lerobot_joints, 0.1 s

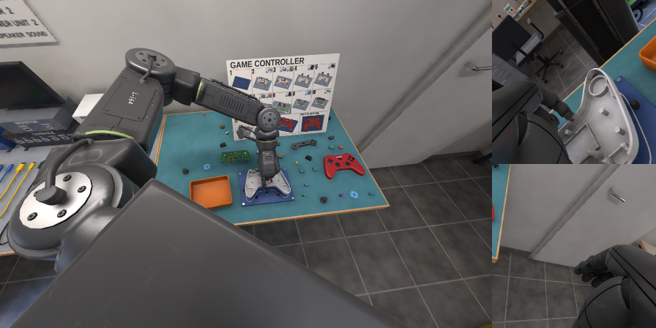R joints -61 68 89 125 87 -81 13, 350 -457 290, 0 0 -100, 100 0 0, 81, tips 13 -10 103, 18 89 104, 3 89 105, -11 90 102, -24 88 86. L joints 88 40 -113 106 122 -64 -94, 364 105 61, 0 0 -100, 81 59 0, 41, tips 12 -3 105, 13 -75 105, 5 -38 53, -9 -36 47, -18 -35 43. Torso joints 766. Base. Head 29 59. Camera 113 31 571, 45 25 -85, 48 -88 0
{"right_j1.pos": -61.3, "right_j2.pos": 68.1, "right_j3.pos": 88.7, "right_j4.pos": 125.0, "right_j5.pos": 87.4, "right_j6.pos": -80.8, "right_j7.pos": 13.3, "right_grip.pos": 100, "right_thumb_x.pos": 12.5, "right_thumb_y.pos": -10.3, "right_thumb_z.pos": 103.3, "right_index_x.pos": 17.8, "right_index_y.pos": 89.0, "right_index_z.pos": 104.3, "right_middle_x.pos": 3.3, "right_middle_y.pos": 89.5, "right_middle_z.pos": 105.3, "right_ring_x.pos": -10.6, "right_ring_y.pos": 89.9, "right_ring_z.pos": 102.2, "right_little_x.pos": -23.7, "right_little_y.pos": 87.8, "right_little_z.pos": 85.8, "left_j1.pos": 87.9, "left_j2.pos": 40.5, "left_j3.pos": -112.9, "left_j4.pos": 106.1, "left_j5.pos": 121.8, "left_j6.pos": -63.9, "left_j7.pos": -93.6, "left_grip.pos": 50, "left_thumb_x.pos": 12.5, "left_thumb_y.pos": -2.9, "left_thumb_z.pos": 104.7, "left_index_x.pos": 13.2, "left_index_y.pos": -74.7, "left_index_z.pos": 105.4, "left_middle_x.pos": 5.0, "left_middle_y.pos": -37.6, "left_middle_z.pos": 52.8, "left_ring_x.pos": -8.9, "left_ring_y.pos": -35.9, "left_ring_z.pos": 46.8, "left_little_x.pos": -18.5, "left_little_y.pos": -35.1, "left_little_z.pos": 42.6, "t1.pos": 765.8, "forward.pos": 0.0, "left.pos": 0.0, "turn_left.pos": 0.0, "pan.pos": 28.8, "tilt.pos": 58.6}

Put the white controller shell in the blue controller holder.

{"right_j1.pos": -61.3, "right_j2.pos": 68.2, "right_j3.pos": 88.8, "right_j4.pos": 125.0, "right_j5.pos": 87.5, "right_j6.pos": -80.9, "right_j7.pos": 13.3, "right_grip.pos": 100, "right_thumb_x.pos": 12.5, "right_thumb_y.pos": -10.3, "right_thumb_z.pos": 103.3, "right_index_x.pos": 17.8, "right_index_y.pos": 89.0, "right_index_z.pos": 104.3, "right_middle_x.pos": 3.3, "right_middle_y.pos": 89.5, "right_middle_z.pos": 105.3, "right_ring_x.pos": -10.6, "right_ring_y.pos": 89.9, "right_ring_z.pos": 102.2, "right_little_x.pos": -23.7, "right_little_y.pos": 87.8, "right_little_z.pos": 85.8, "left_j1.pos": 87.3, "left_j2.pos": 39.6, "left_j3.pos": -113.3, "left_j4.pos": 105.5, "left_j5.pos": 121.3, "left_j6.pos": -63.1, "left_j7.pos": -94.3, "left_grip.pos": 32, "left_thumb_x.pos": 13.8, "left_thumb_y.pos": -28.6, "left_thumb_z.pos": 102.6, "left_index_x.pos": 14.8, "left_index_y.pos": -49.3, "left_index_z.pos": 102.4, "left_middle_x.pos": 5.0, "left_middle_y.pos": -37.1, "left_middle_z.pos": 53.1, "left_ring_x.pos": -9.1, "left_ring_y.pos": -36.1, "left_ring_z.pos": 46.6, "left_little_x.pos": -18.0, "left_little_y.pos": -34.3, "left_little_z.pos": 43.3, "t1.pos": 765.1, "forward.pos": 0.1, "left.pos": -0.1, "turn_left.pos": 0.0, "pan.pos": 28.8, "tilt.pos": 58.6}
